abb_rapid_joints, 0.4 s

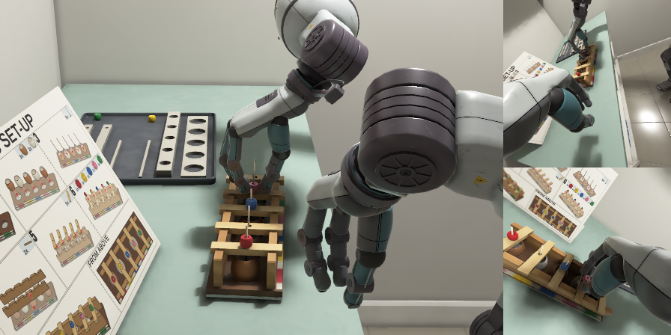R joints 82 37 -96 115 32 -89 102, 623 -70 86, 1 -2 -100, 95 -31 2, 14, tips 21 41 153, 34 74 155, 9 78 155. L joints 48 54 -32 92 94 -82 -61, 638 349 141, 0 0 -100, -15 99 0, 20, tips 21 -38 153, 30 -78 155, 6 -78 154. Torso joints 554. Base. Camera 923 974 559, -25 -89 -38, -96 26 2
T_ROB_R: MoveAbsJ [82.0,37.0,-95.9,115.1,31.9,-89.3,101.7], vmax, fine, tool0;
T_ROB_R: g_MoveTo 14.3;
T_ROB_R: Set_thumb [20.5,41.3,153.3];
T_ROB_R: Set_index [33.8,74.4,154.6];
T_ROB_R: Set_middle [9.2,77.7,154.7];
T_ROB_L: MoveAbsJ [47.7,54.0,-32.4,91.6,94.5,-82.1,-60.6], vmax, fine, tool0;
T_ROB_L: g_MoveTo 19.7;
T_ROB_L: Set_thumb [21.2,-37.9,153.0];
T_ROB_L: Set_index [29.8,-77.7,154.6];
T_ROB_L: Set_middle [5.9,-78.4,154.1];
Set_torso [553.9];
Set_base [0.0,0.0,0.0];

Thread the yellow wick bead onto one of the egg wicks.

T_ROB_R: MoveAbsJ [82.6,37.2,-95.0,115.9,32.9,-90.5,101.5], vmax, fine, tool0;
T_ROB_R: g_MoveTo 24.9;
T_ROB_R: Set_thumb [21.1,34.6,153.3];
T_ROB_R: Set_index [33.8,79.5,154.7];
T_ROB_R: Set_middle [9.2,81.0,154.7];
T_ROB_L: g_MoveTo 20.2;
T_ROB_L: Set_thumb [21.0,-37.9,153.0];
T_ROB_L: Set_index [29.8,-77.9,154.7];
T_ROB_L: Set_middle [6.0,-78.5,154.1];
